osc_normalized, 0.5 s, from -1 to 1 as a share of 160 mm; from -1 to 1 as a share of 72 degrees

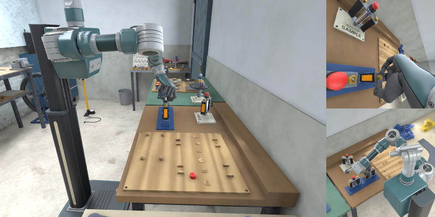R 451 33 107, -18 -30 -94, 86 -50 0, 9, tips 18 29 107, 19 62 109, 7 45 63, -10 43 56, -22 42 51. Base. Camera 499 -869 440, -6 92 -38, 100 7 1

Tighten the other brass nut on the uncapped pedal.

[0.000, 0.000, 0.000, 0.000, 0.000, 0.000, 0.84, 0.000, 0.013, -0.006, -0.006, -0.004, -0.006, 0.000, -0.008, 0.057, 0.008, -0.021, 0.048, 0.002, -0.017, 0.032, 0.000, 0.000, 0.000]
